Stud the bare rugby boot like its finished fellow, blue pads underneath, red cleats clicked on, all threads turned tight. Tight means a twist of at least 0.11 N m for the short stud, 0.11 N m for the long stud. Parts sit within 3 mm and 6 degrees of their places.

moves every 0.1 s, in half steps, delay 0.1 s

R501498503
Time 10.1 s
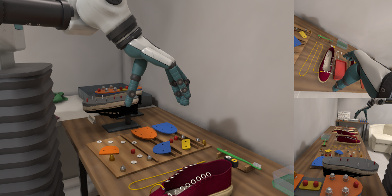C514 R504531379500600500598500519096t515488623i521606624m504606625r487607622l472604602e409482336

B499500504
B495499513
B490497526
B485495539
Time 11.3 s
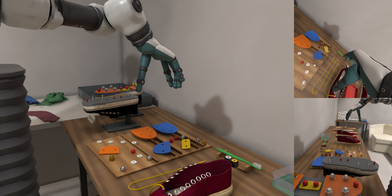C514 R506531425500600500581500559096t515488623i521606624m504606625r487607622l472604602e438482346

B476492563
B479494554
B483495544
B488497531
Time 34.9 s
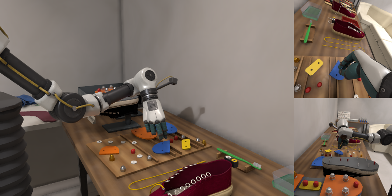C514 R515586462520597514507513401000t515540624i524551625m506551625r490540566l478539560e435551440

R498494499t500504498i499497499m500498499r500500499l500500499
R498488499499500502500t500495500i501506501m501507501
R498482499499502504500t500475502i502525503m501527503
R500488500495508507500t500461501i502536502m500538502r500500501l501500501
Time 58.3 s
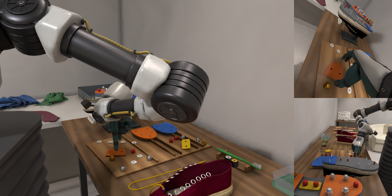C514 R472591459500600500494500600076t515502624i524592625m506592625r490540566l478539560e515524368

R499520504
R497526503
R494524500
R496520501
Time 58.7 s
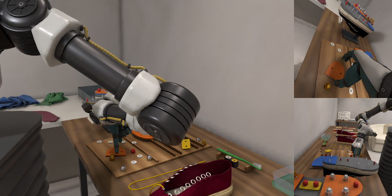C514 R473595460500600500494500600076t515502624i524592625m506592625r490540566l478539560e506538362

R497516501
R497512501
R497508501
hold
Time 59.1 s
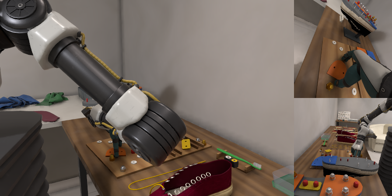C514 R472598460500600500494500600075t515502624i524592625m506592625r490540566l478539560e501543360

hold
R498500499
R498498499
hold
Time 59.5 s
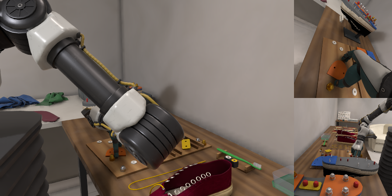C514 R472598460500600501494500600075t515502624i524592625m506592625r490540566l478539560e501543360

hold
Rt500505500i500494500m500495500
hold
Rt500505500i500494500
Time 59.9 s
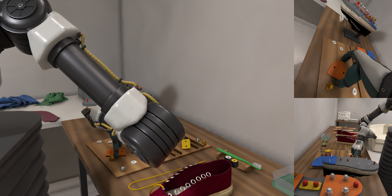C514 R472598459500600500494500600071t515504624i524589625m506591625r490540566l478539560e502543360

Rt500504500i500494500m500495500
Rt500504500i500494500m500495500
Rt500499500i500499500m500495500
Rt500499500m500495500
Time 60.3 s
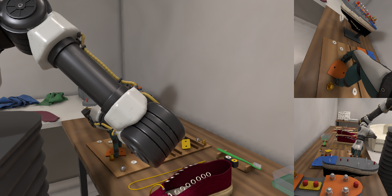C514 R472598459500600500494500600064t515507624i524584625m506586625r490540566l478539560e502543360

Rm500495500
Rm500495500
Rm500495500
Rt500506500i500497500m500499500
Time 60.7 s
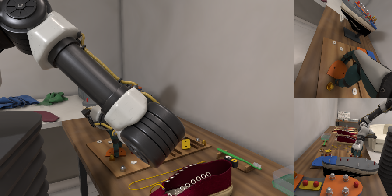C514 R472598459500600500494500600062t515506624i524583625m506581625r490540566l478539560e502543360

Rt500509500i500496500m500498500r500500498l501500498
Rt500510500i500496500r500500497
Ri499496500m500497499l501500497
Rm500496499r500501498l500501498
hold
Ri500496500
hold
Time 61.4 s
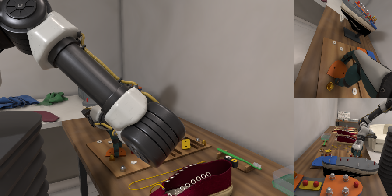C514 R472598459500600500494500600060t515507624i524583625m506580625r490541563l479540556e502543360

hold
R499498502
R497496501
hold
R497500501t501508500i500495500m500496500r500500499
Rt501507500
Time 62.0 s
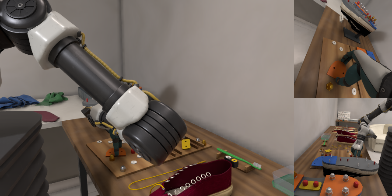C514 R472597459500600500494500600052t515512624i524580625m506578625r490541563l479540556e502542360

Rt501507500i500496500m500496500l500500499
Rt501508499r500500499
Rt501509499i499496499m500495499r500500498l500500498
Rt501510499
Rt501511499i499496500m500494499r500501498
Rt501513499
Rt501514499i500495500m500493499l500501499
hold
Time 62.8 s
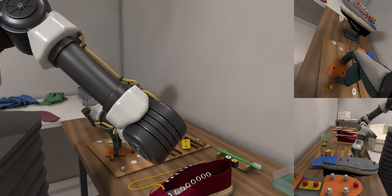C514 R472597459500600500494500600049t515513624i523577625m506578625r490542560l478540554e503542360

R497500501t501516498i499494499m500491498r499500498l500501499
hold
R497496501t501518497i499493499m499490497r500501498l501500499
R497492501t502519497i499492499l501500499
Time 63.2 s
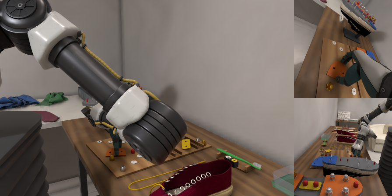C514 R472597459500600500494500600049t515514625i523577625m506578626r490542558l478541553e503541360

R497488501t502520497m500489497l500500498
R497482503
R496468505501502498500
R498454512501506496500
